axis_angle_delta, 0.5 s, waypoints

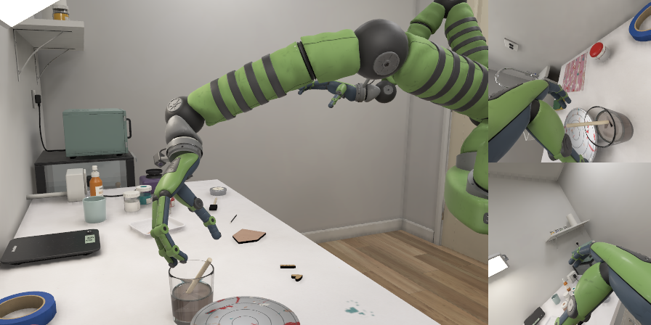R 586 -84 378, 52 80 -30, 84 -41 36, 118, tips 15 -28 141, 23 110 144, 6 110 144. L 592 702 146, -46 2 -89, -5 -100 0, 105, tips 16 17 143, 23 -105 144, 6 -99 144. Camera 258 1266 400, 40 -90 -17, -92 -40 -1

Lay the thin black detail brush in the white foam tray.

right rotation: 0.56 -0.76 -0.34 0.1
left position: 3.1 -5.8 6.0; rotation: -0.39 -0.15 -0.91 7.8; gripper: 7.0; thumb: 0.0 -1.4 0.2; index: 0.0 2.4 0.0; middle: 0.0 2.2 0.0
